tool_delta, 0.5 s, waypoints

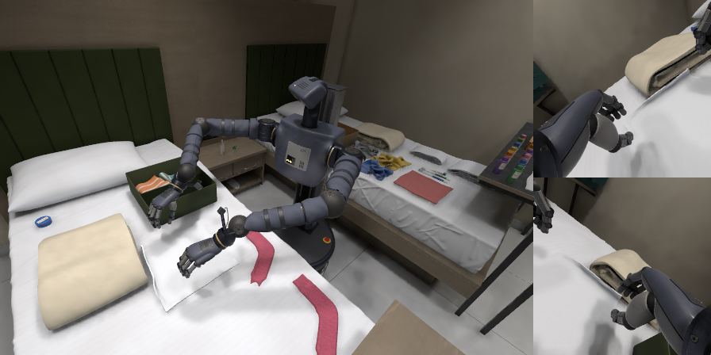R -359 740 726, -9 95 -31, -60 -30 -75, 34, tips 15 22 124, 21 71 125, 4 71 125, -12 72 121, -28 73 109. L -201 741 534, -32 95 -5, 83 30 47, 34, tips 15 -22 124, 21 -71 125, 4 -71 125, -12 -72 121, -27 -74 110. Base. Camera 1437, 4 56 83, 100 -7 0

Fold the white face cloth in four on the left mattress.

R517434472517491504501t500500500i500500500m500500500r500500500l500500500 L518566471483492496501t500501500i500500500m500500500r500501500l500500500 B500500500
